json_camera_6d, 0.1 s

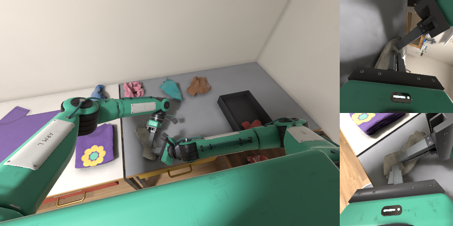R -77 187 715, -73 18 66, 30 -78 55, 0. L -97 157 728, -25 97 -6, -15 -10 -98, 4. Base. Head -12 54. Camera 1512, 0 -59 -81
{"right": {"position": [-0.077, 0.187, 0.715], "rotation": [-0.614, -0.602, -0.511, 0.303, -0.777, 0.552], "gripper": 0.000}, "left": {"position": [-0.097, 0.157, 0.728], "rotation": [0.956, 0.239, -0.173, -0.153, -0.098, -0.983], "gripper": 0.004}, "base": [0.000, 0.000, 0.000], "head": [-0.211, 0.942]}

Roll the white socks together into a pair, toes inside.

{"right": {"position": [-0.076, 0.189, 0.717], "rotation": [-0.618, -0.602, -0.505, 0.304, -0.776, 0.552], "gripper": 0.000}, "left": {"position": [-0.097, 0.153, 0.726], "rotation": [0.956, 0.240, -0.171, -0.160, -0.064, -0.985], "gripper": 0.017}, "base": [0.000, 0.000, 0.000], "head": [-0.212, 0.942]}
